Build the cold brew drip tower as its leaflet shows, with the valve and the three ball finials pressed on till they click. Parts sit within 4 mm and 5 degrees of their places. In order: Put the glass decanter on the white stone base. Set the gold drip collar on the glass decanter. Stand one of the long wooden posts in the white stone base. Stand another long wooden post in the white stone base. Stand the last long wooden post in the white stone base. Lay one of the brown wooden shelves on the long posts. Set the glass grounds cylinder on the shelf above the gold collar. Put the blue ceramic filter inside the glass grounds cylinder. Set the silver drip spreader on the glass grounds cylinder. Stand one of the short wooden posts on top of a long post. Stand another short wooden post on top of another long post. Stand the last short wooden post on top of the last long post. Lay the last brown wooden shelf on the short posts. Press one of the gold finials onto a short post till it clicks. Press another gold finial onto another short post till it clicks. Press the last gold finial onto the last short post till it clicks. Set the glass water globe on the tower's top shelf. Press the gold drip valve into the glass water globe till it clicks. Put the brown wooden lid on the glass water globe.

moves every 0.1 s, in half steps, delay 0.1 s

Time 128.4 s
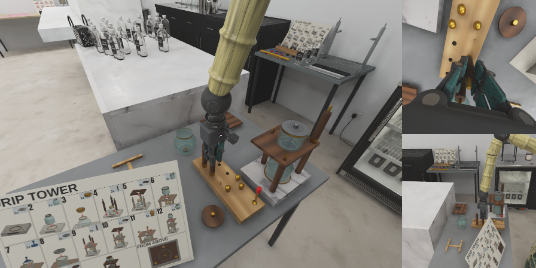C540 R509620364500600500416500445018e543449349

R511426495
R531416490e551424488
R550412484e560418485
R561412481e566416482
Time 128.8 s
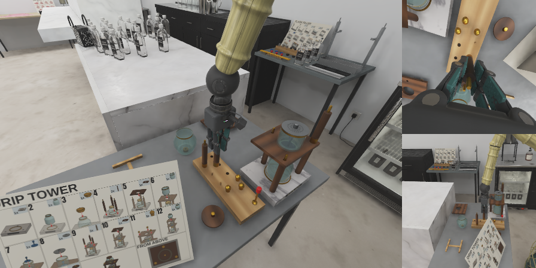C540 R514604363499600500416500445018e551435347

R567414479e567416478
R570416477e570420475
R572418476e575424471
R576422475e579428470
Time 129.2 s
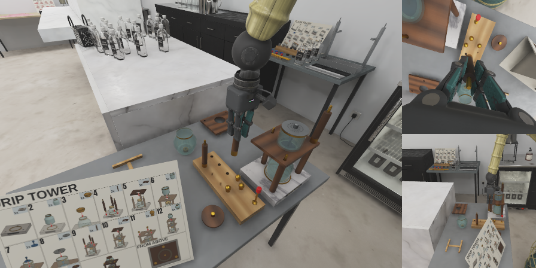C540 R529585358499600500416499445018e566417341

R580428474e583432469
R584436473500502498500e581440468
R588450472e577448469
R586476473e552466475
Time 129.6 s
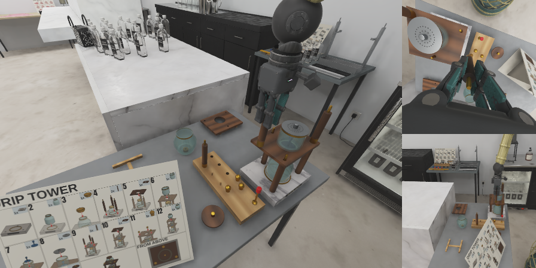C540 R546570352499600500416499446018e584401334

R574500476e521484487
R546518487e493500498
R519524495e477510506
R505518497e481510505
